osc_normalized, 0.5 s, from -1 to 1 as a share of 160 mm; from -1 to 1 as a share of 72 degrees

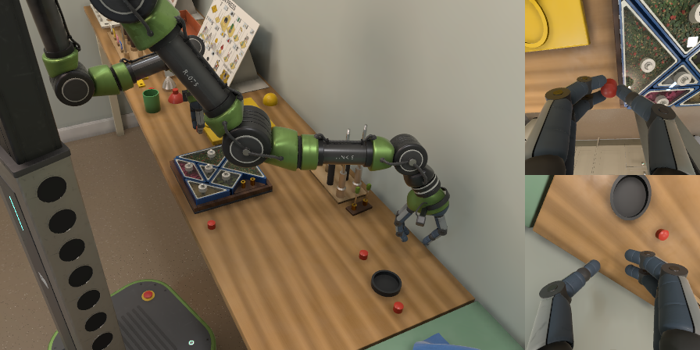R 506 -646 908, -1 3 -100, -45 89 3, 33, tips 0 -26 146, 12 25 147, -12 24 147. L 405 74 916, 2 4 -100, -49 -87 -4, 10, tips 0 12 144, 12 -16 146, -12 -15 146. Base. Camera -346 -1024 1774, 53 57 -62, 73 -68 0

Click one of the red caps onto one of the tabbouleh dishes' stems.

[0.001, -0.002, -0.002, 0.003, 0.001, -0.001, 0.47, 0.000, 0.000, 0.000, 0.000, 0.000, 0.000, 0.000, 0.000, 0.000, -0.035, -0.258, -0.117, 0.000, -0.002, -0.079, 0.99, 0.000, 0.010, 0.011, 0.000, 0.010, -0.004, 0.000, 0.008, 0.002, 0.000, 0.000, 0.000]
